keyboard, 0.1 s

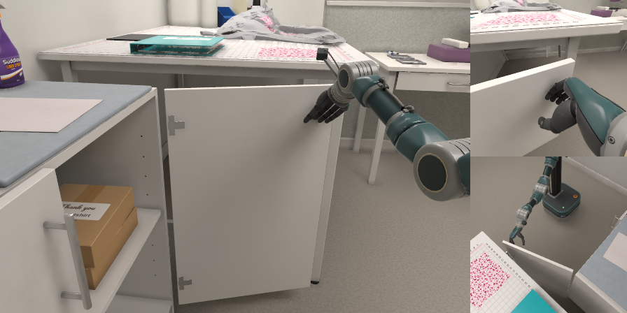R 224 300 968, -53 79 31, 50 0 87, 42, tips 15 17 125, 20 73 125, 4 76 126, -12 77 122, -27 79 110. Camera 1079, 1 41 91, 100 -2 0

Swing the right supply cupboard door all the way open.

> z2
